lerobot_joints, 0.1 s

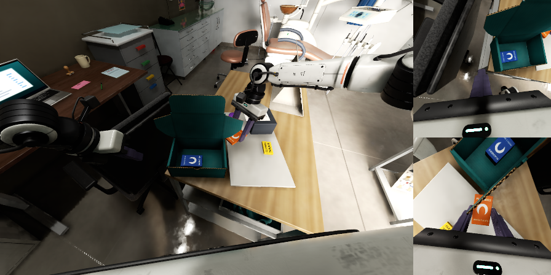R joints 99 33 -117 74 -63 70 94, 530 -188 878, -10 19 -98, 88 48 0, 53. L joints 87 66 -90 131 -103 68 -121, 421 188 940, 31 -25 -92, -17 -96 21, 0. Torso joints 367. Base. Head -7 50. Camera 147 -9 1332, 64 -8 -76, -12 -99 0
{"right_j1.pos": 98.7, "right_j2.pos": 32.9, "right_j3.pos": -116.8, "right_j4.pos": 74.4, "right_j5.pos": -63.4, "right_j6.pos": 69.7, "right_j7.pos": 94.4, "right_grip.pos": 42, "left_j1.pos": 87.4, "left_j2.pos": 65.8, "left_j3.pos": -90.4, "left_j4.pos": 130.6, "left_j5.pos": -103.4, "left_j6.pos": 67.6, "left_j7.pos": -120.8, "left_grip.pos": 0, "t1.pos": 367.4, "forward.pos": 0.0, "left.pos": 0.0, "turn_left.pos": 0.0, "pan.pos": -6.9, "tilt.pos": 49.8}

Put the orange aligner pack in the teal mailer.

{"right_j1.pos": 99.0, "right_j2.pos": 28.0, "right_j3.pos": -114.1, "right_j4.pos": 71.7, "right_j5.pos": -63.8, "right_j6.pos": 76.7, "right_j7.pos": 77.4, "right_grip.pos": 38, "left_j1.pos": 87.4, "left_j2.pos": 65.8, "left_j3.pos": -90.4, "left_j4.pos": 130.6, "left_j5.pos": -103.4, "left_j6.pos": 67.5, "left_j7.pos": -120.8, "left_grip.pos": 0, "t1.pos": 367.4, "forward.pos": -0.1, "left.pos": 0.0, "turn_left.pos": 0.0, "pan.pos": -6.9, "tilt.pos": 49.8}
